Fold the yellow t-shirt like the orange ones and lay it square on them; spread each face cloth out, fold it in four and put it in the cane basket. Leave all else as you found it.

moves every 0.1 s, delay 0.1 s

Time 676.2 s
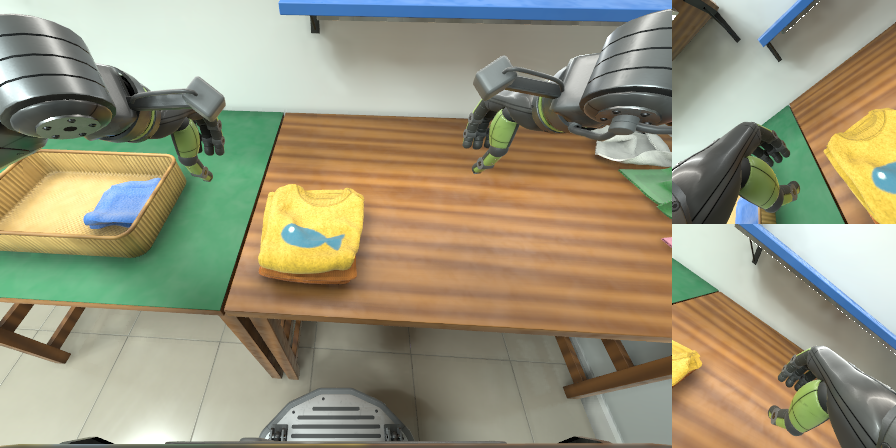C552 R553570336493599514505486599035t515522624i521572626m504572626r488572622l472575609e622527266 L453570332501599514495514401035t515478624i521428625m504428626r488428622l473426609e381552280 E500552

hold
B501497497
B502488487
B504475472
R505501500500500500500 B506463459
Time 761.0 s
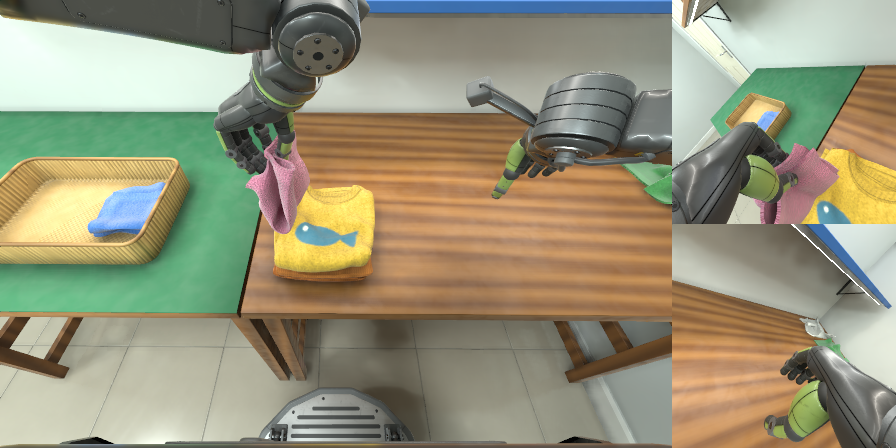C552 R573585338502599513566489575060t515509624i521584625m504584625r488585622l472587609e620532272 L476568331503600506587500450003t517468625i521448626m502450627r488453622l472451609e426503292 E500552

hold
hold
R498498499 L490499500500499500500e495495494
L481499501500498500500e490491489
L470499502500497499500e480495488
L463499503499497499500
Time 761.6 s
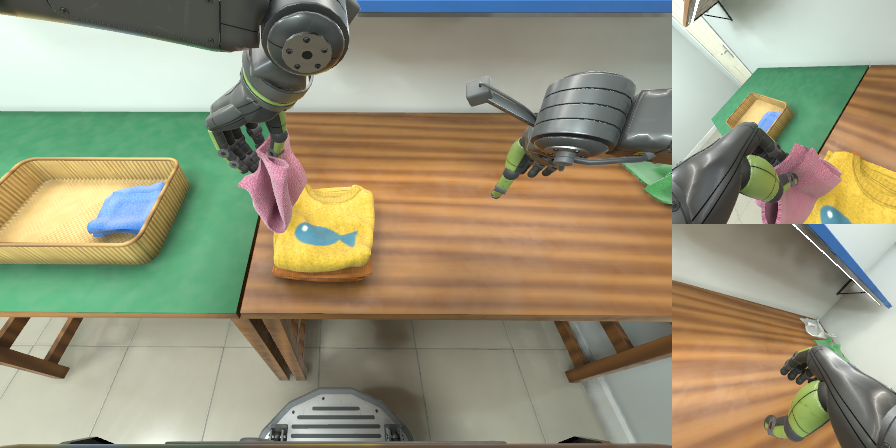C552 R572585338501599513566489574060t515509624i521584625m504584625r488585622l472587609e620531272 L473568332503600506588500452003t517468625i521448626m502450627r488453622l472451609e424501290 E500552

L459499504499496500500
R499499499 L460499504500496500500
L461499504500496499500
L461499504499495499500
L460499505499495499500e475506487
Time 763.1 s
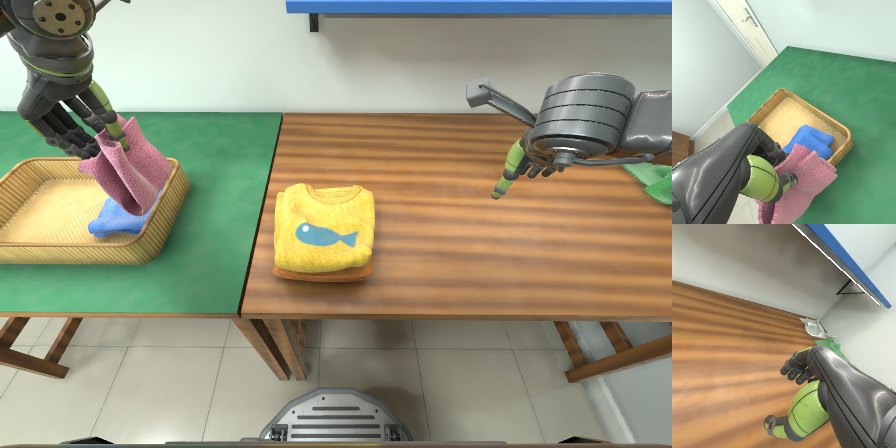C552 R573585338502599513566489574060t515509624i521584625m504584625r488585622l472587609e620532272 L409569341509600503597492476003t516468625i521449626m502450627r488453622l472451609e384517270 E500552

L464507506499494498500
L464509506500494498500
L464510506500494498500
L464511506500494497500
L464513507500494497500e493518500
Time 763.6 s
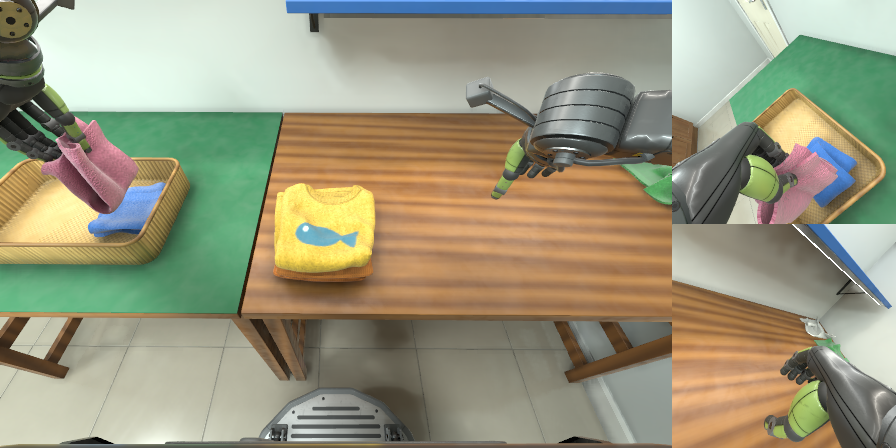C552 R573585338502599513566489575060t515509624i521584625m504584625r488585622l472587609e620532272 L391573345513599503598488485003t516468625i521449626m502450627r488453622l472451609e380523268 E500552

L465515507500494497500
L465516507500494497500
L469513506500495497500
L474512505501495497500
L480508504501496498500
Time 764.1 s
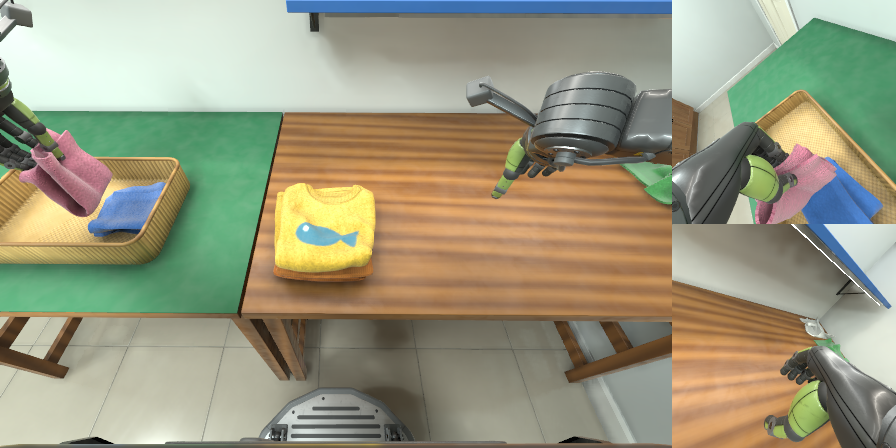C552 R573585338502599513566489574060t515509624i521584625m504584625r488585622l472587609e621532272 L372582349519598504598481496003t516468625i521449626m502450627r488453622l472451609e378530269 E500552

L486505502500497499500e500507503
L494502500e499507502
hold
hold
hold
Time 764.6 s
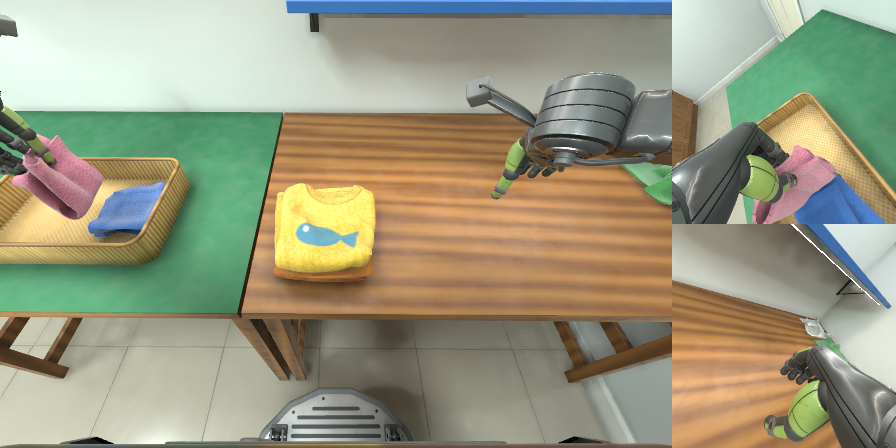C552 R573585338502599513566489574060t515509624i521584625m504584625r488585622l472587609e621532272 L366585350521598505598479500003t515468625i521449626m502450627r488453622l472451609e377534270 E500552

hold
L501498500
L502498500
hold
hold
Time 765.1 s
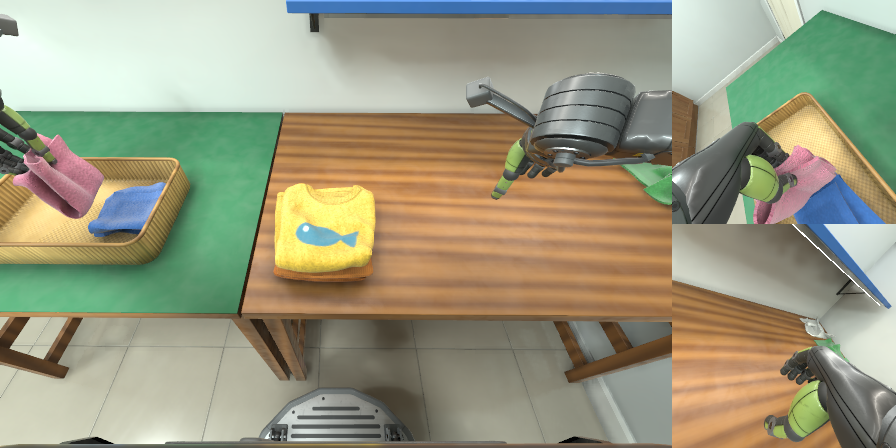C552 R573585338502599513566489574060t515509624i521584625m504584625r488585622l472587609e620532272 L366585350521598505598479500003t515468625i521449626m502450627r488453622l472451609e378533270 E500552

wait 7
L500502500500500499500
L499506500
L497510500501500498500
L496512500
L495513499500500498500
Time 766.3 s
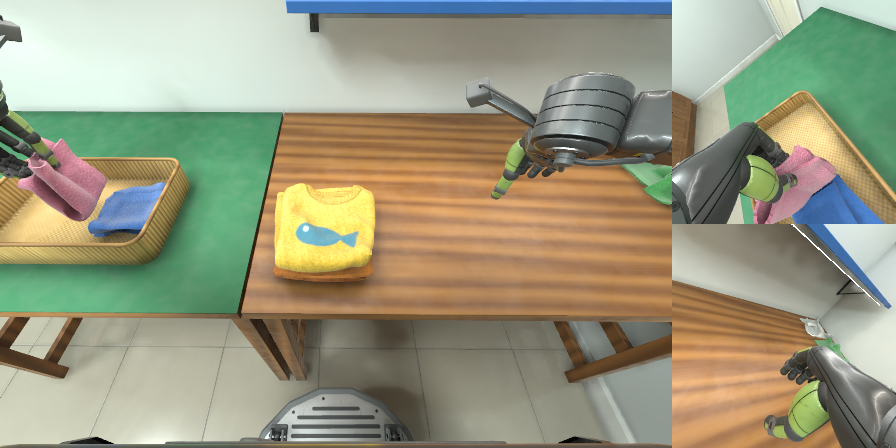C552 R573585338502599513566489574060t515509624i521584625m504584625r488585622l472587609e620532272 L365588351522597505598478500003t515468625i521449626m502450627r488453622l472451609e377535270 E500552

L494513499
L493512500
L493511500501499499500
L493510499
L491510499
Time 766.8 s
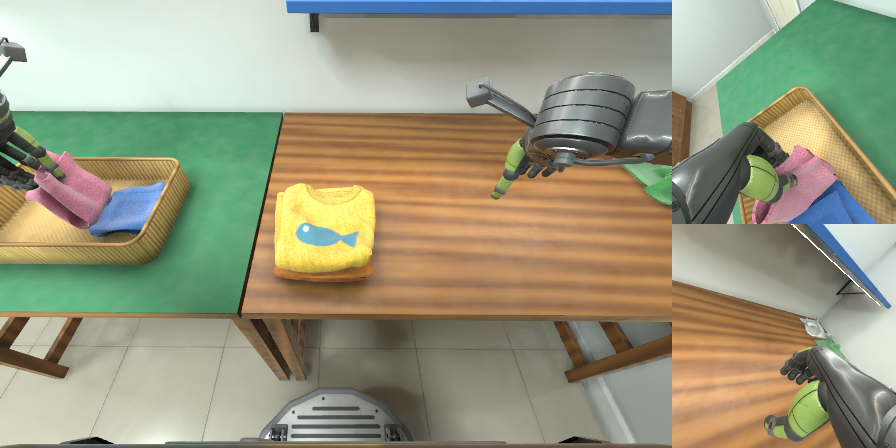C552 R573585338502599513566489574060t515509624i521584625m504584625r488585622l472587609e620532272 L361596351525597506597475500003t515468625i521449626m502450627r488453622l472451609e377538271 E500552

L489509499
L489508499
L488508499
L488508499
L489508499
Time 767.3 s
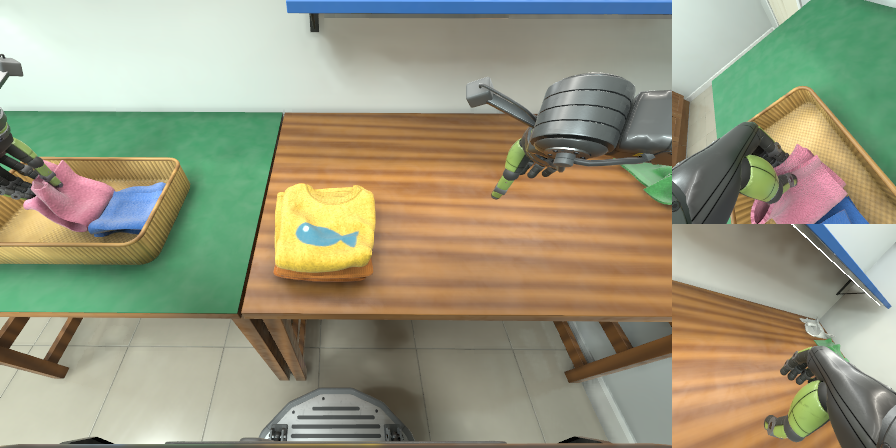C552 R573585338502599513566489574060t515509624i521584625m504584625r488585622l472587609e620532272 L356601351525597506597475500003t515468625i521449626m502450627r488453622l472451609e376541271 E500552

L490508499
L492510499500500501500
L492511499500500502500e502501503
L493511499500500503500
L494511499500500503500
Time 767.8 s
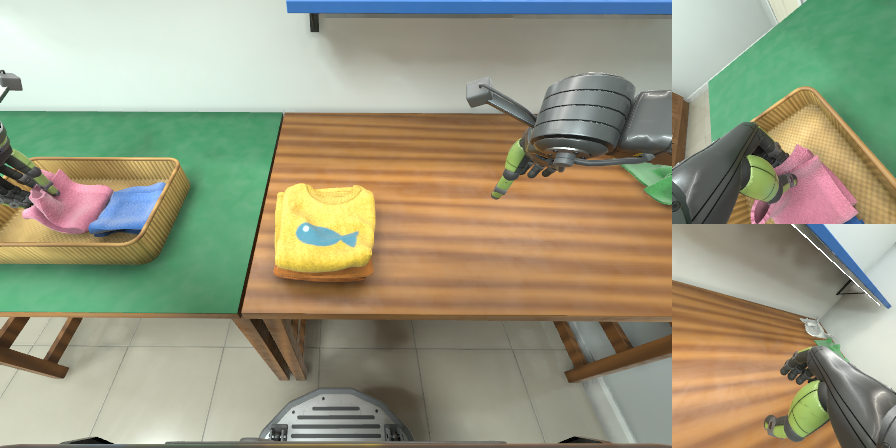C552 R573585338502599513566489574060t515509624i521584625m504584625r488585622l472587609e621532272 L350607351523597506597477500003t515468625i521449626m502450627r488453622l472451609e377542272 E500552

L495511499500500503500
L496510499500500503500
L498506500
L499504500500500501500
L500502499
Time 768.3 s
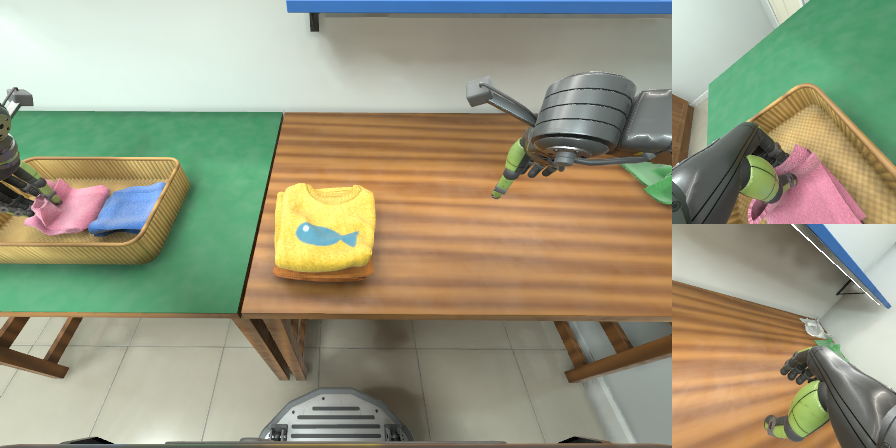C552 R573585338502599513566489574060t515509624i521584625m504584625r488585622l472587609e621532272 L347613351518598505598482500003t515468625i521449626m502450627r488453622l472451609e377544274 E500552

hold
hold
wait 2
Lt505460481i497523489m503511493r499498500l499498501
Lt502480493i499503498m501494499r499488502l496487503
Lt499510500i500478501m499474500r498471502l498470502
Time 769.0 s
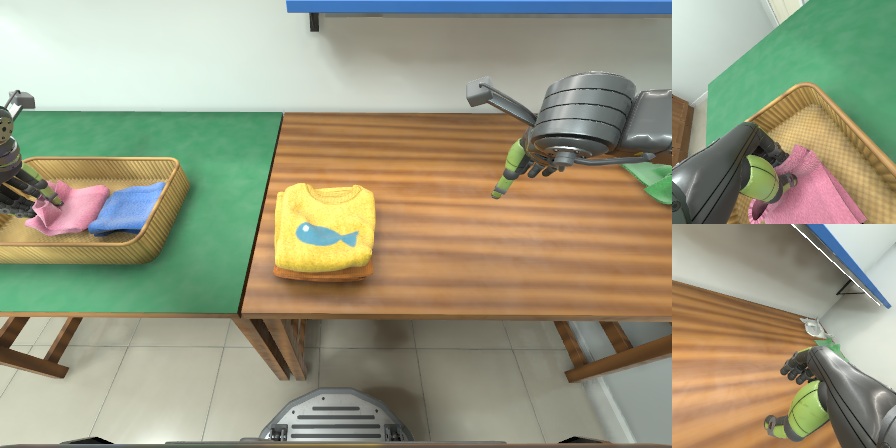C552 R573585338502599513566489574060t515509624i521584625m504584625r488585622l472587609e620532272 L347614351518598505598482500004t516468625i521449626m504450627r488453622l472451609e377545274 E500552

Lt498525500i499467500m497469499r500466500l501469500
Lt499530500i499468498m498476498l503476498
Lt500519500i499483498m500486498r502488498l502488498
Lt500505499i500496499m500495499r501495499l501495498
Lt500499500
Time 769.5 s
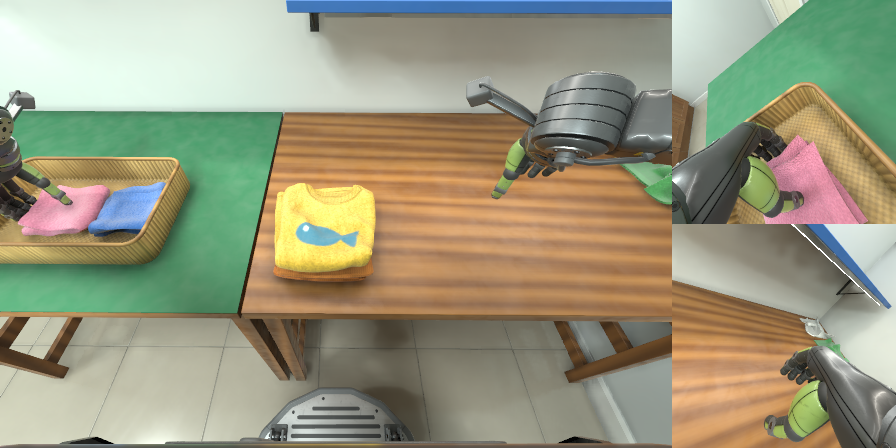C552 R573585338502599513566489574060t515509624i521584625m504584625r488585622l472587609e621532272 L347614351518598505598482500063t515493625i521413626m504416625r487416622l472414610e377545274 E500552

hold
hold
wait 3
L500498500
hold
hold
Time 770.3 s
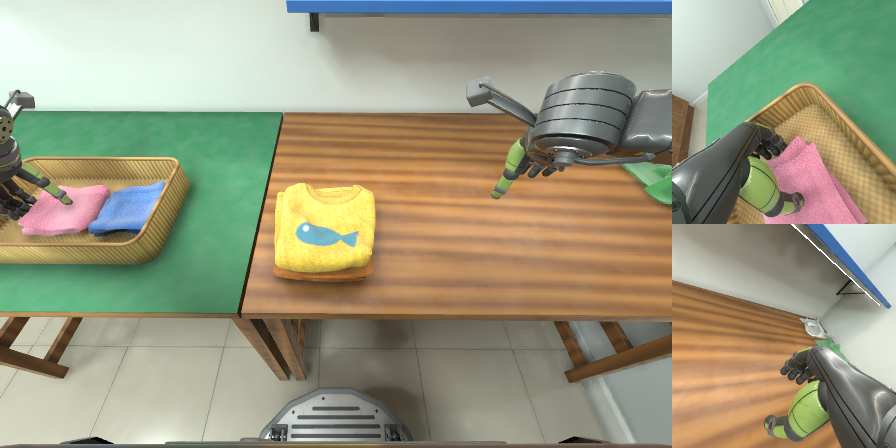C552 R573585338502599513566489574060t515509624i521584625m504584625r488585622l472587609e621532272 L347614351518598505598482500062t515492625i521414626m504414625r488414622l472412609e378545274 E500552

hold
L500499498
hold
L500498499
L500498500
hold
L500499499
